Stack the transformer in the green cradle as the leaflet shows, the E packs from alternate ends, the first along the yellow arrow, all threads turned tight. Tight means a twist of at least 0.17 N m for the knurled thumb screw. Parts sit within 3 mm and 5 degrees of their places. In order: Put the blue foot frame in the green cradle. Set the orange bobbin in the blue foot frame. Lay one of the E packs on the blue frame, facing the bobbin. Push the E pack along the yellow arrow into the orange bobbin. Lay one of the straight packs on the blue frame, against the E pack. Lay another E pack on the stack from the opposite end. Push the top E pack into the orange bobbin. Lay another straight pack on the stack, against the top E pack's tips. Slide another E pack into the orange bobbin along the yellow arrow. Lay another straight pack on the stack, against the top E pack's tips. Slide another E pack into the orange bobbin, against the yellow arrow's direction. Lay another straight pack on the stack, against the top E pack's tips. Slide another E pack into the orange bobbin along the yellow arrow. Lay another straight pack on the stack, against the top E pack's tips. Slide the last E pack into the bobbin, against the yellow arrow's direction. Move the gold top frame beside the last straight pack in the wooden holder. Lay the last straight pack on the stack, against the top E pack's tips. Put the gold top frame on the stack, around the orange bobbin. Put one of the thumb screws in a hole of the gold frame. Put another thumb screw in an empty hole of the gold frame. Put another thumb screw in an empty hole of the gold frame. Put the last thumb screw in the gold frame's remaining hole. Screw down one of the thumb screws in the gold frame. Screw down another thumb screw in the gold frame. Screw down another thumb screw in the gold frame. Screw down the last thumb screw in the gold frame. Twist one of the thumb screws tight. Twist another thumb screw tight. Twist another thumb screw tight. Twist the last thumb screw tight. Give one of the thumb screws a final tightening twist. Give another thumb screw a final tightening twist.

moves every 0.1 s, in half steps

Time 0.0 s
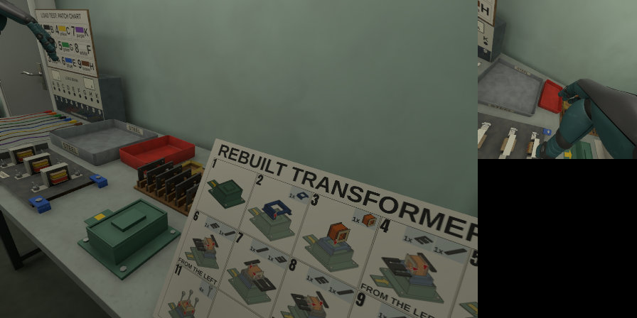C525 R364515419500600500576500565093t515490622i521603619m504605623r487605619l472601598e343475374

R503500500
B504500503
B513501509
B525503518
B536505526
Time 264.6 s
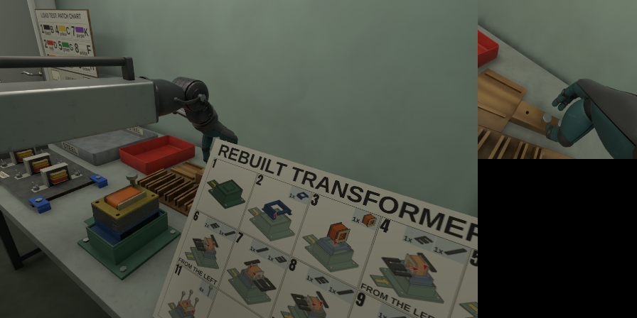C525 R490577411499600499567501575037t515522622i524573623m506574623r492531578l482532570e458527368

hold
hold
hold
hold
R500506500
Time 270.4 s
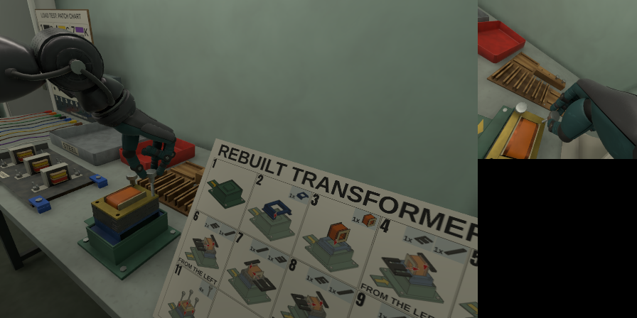C525 R461559357497600500566502575014t515532622i524560622m506561623r492528564l483531556e428513317

R500522500
R501522502
R503522501
R503520501
R501516502
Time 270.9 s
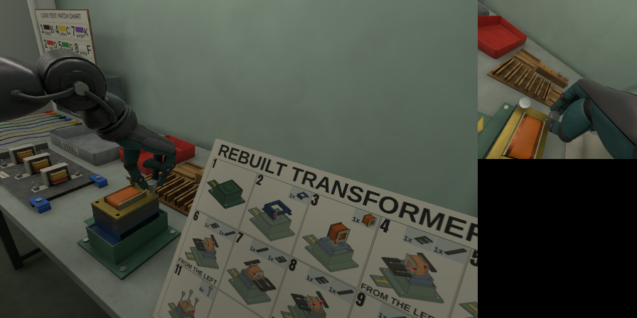C525 R461565357497600500566502575014t515532622i524560622m506561623r492528564l483531556e428518317

R500510500
hold
Rt501514495i499494498m500493497
Rt501516494i499493498m500492497
Rt501518493i499491497m500491496
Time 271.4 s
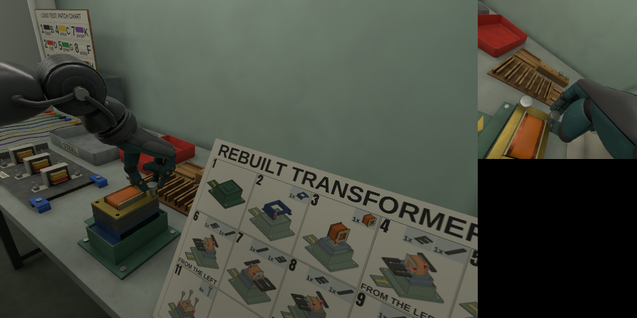C525 R461566357497600500566501575013t515532621i524560622m506562623r492528564l483531556e428519316

Rt501513495i499493498m500493497
R501502502t500504499i499498500m500498499r500500499
Rt500499500i499501500m500501500r500500499
Rr499500500
Rt500499500i500501500m500501500r499500500
Rt500499500i500502500m500501500r499500500
Rt500497500i500504500m500503500r500500499
Rt501493500i501510500m500508500r500500503l500499503
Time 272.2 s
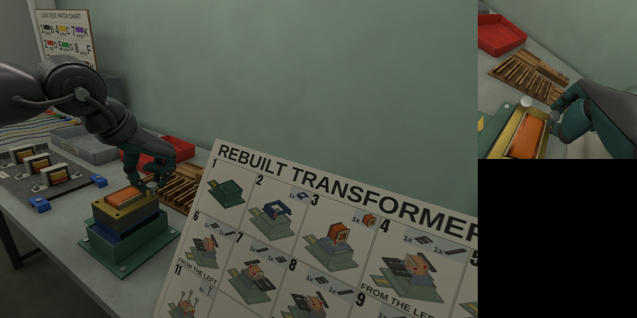C525 R461567357497600500566502575021t514529622i524564623m506565623r492528564l483531556e428519317

Rt501492500i501511500m500510500l499500509
Ri500507500m500507500r499502509l500500507
Rt500497500r500501506l500500507
Rl500502507
Rr500501503
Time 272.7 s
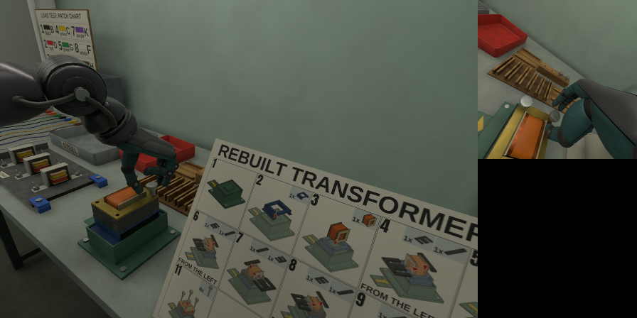C525 R461567357497600500566502575036t515522622i524573623m506573623r492529573l482531567e428519317

Rr499501503
R501498502
R501492502r500501502l500501502
R504484502r500501502
R514472515500504500500
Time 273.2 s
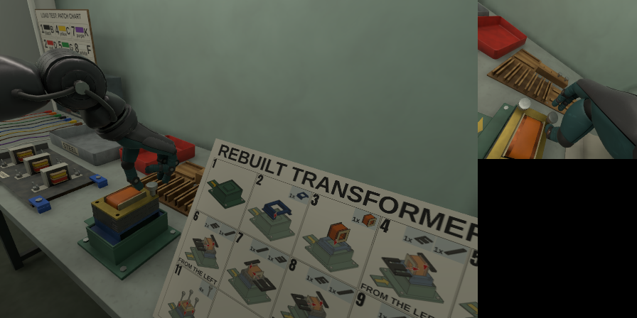C525 R461564358497600500567501574036t515522622i524573623m506573623r492531578l481533570e428517317

R527466533500508500500l501500501
R546474556500510500500
R561486577499512498500
R570496588499514498500
R573500592501516497500
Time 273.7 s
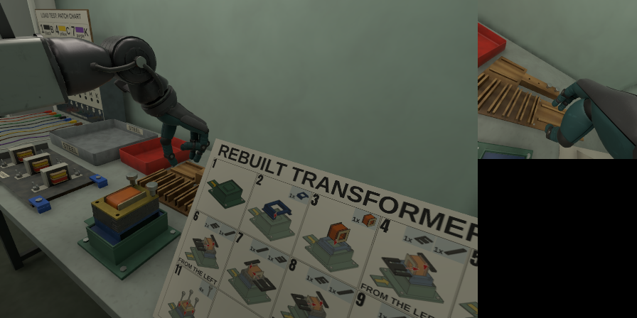C525 R476559377498600500575502566036t515522622i524573623m506573623r491531578l482532570e440512335

R573502592501516497500
R570506591501516497500
R565522582501516497500
R558544572501516497500
R548566560502516499500
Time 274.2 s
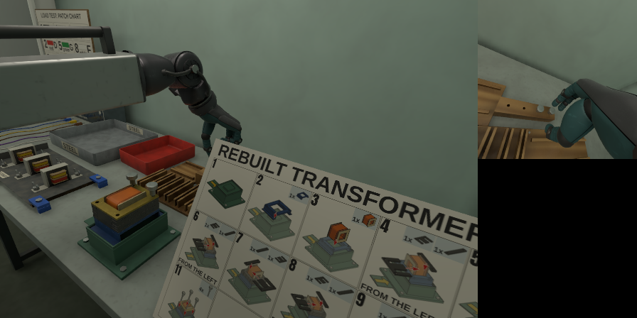C525 R494565399499600500584501554036t515522622i524573623m506573623r491531578l482532570e455516360

R535580546502514499500
R524566532501510497500
R516542518501506497500
R507520507500504500500
R501506502
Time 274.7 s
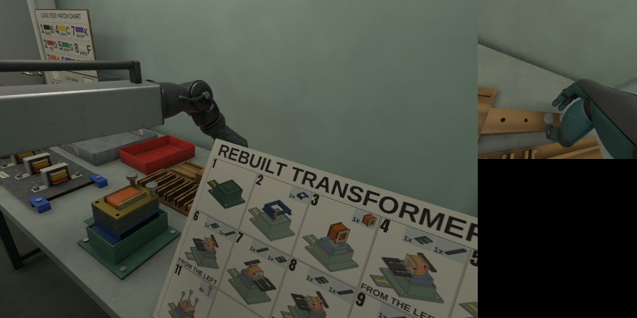C525 R499578406499600500588501547036t515522622i524573623m506573623r491531578l482532570e460528370

hold
hold
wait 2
R502506499
R502514499
R500522500
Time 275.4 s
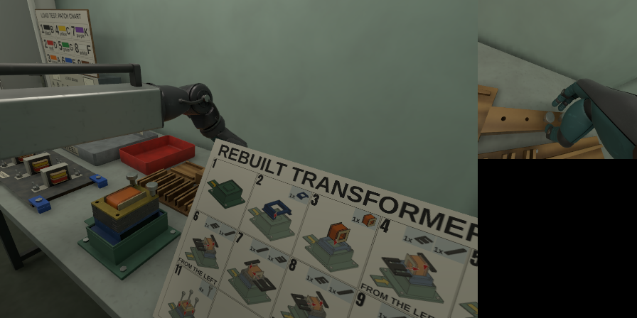C525 R499580406499600500588501547036t515522622i524573623m506573623r491531578l482532570e460530370

R500526500501500497500
R500522500
R500514500500500500500
hold
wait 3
Rt500501500i500496500m500498500
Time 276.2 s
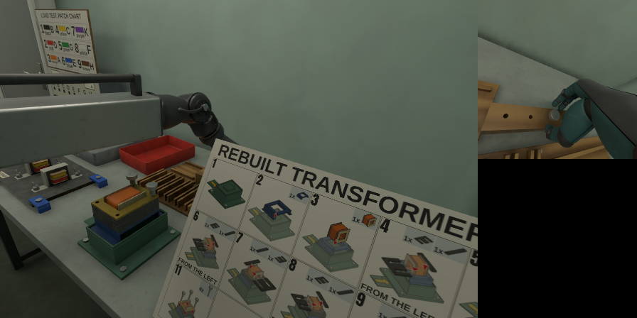C525 R499584406500600500588500547036t515522622i524573623m506573623r491531578l482532570e459534370

Rt500505500i500493500m500495500
Ri500493500
Ri500492499m500495500
Rt500504500i500493499m500495500
Rt500504500i500494499m500495500
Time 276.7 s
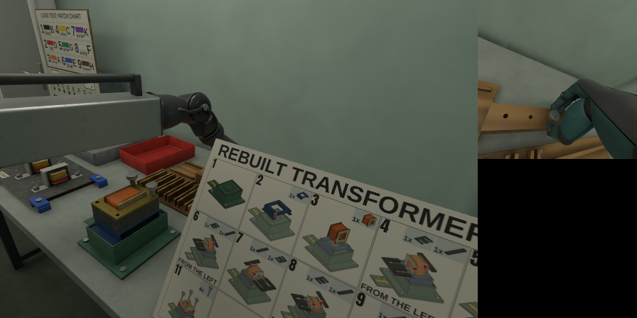C525 R499584406500600500588500547023t515527622i524562623m506567623r491531578l482532570e459534370

Rt500504500m500495500
Rt500504500i500502500m500495500
Rt500504500m500495500
Rt500499500m500495500
Rt500506498i499497499m500497498r500500499
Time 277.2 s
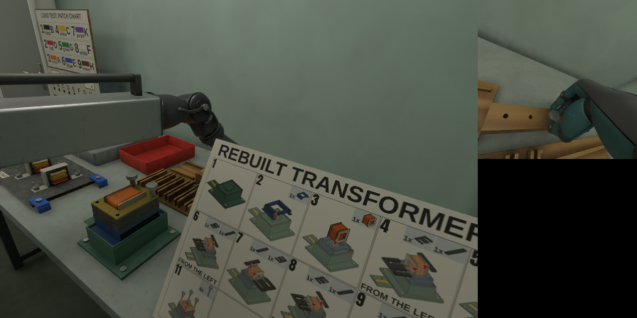C525 R499584406500600500588500547017t515530622i524563623m506561624r491531578l482532570e459534370

Rt501513496i499493499m500494497r500499496l501499497
Rt501516494i499492498m500493496l502499496
R502496499t501512496i499495499m500494497r500499496
R502488499i499494498m500493497r500499496l502500496
R500472500i499494499r500499496l501499496
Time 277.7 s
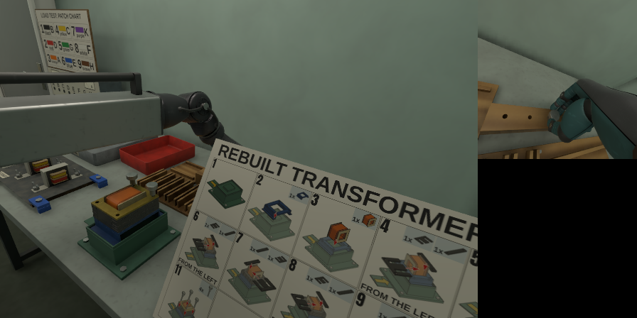C525 R499583406500600500588500547014t516532621i524561622m506561623r492530574l483531566e460533369

R499454498r500499496l501499496
R494436494500502500500r500499496l501499496
R487422487500506500500r500499496l501500496
R476412477500512500500t500512496r500499496
R464408468500516500500t501514495i499493498m499492497r500499496l500500498
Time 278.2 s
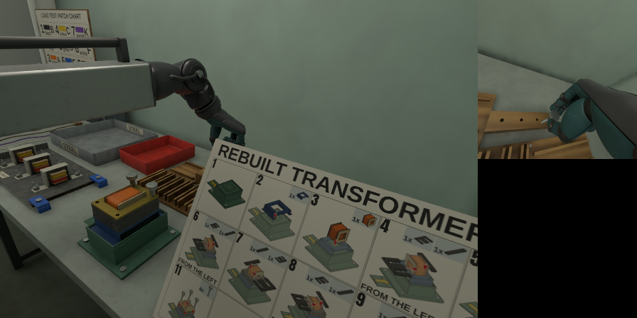C525 R496565403501600500590499543014t516531622i524560622m507561623r492529569l484530559e456517367

R454414460498518501500t501516494m499491496r500499496l500500498
R450426453498520501500t501517494i498492498r500500496
R439450443498520501500l500501499
R429476433498520501500t501516494
R420492427500520500500
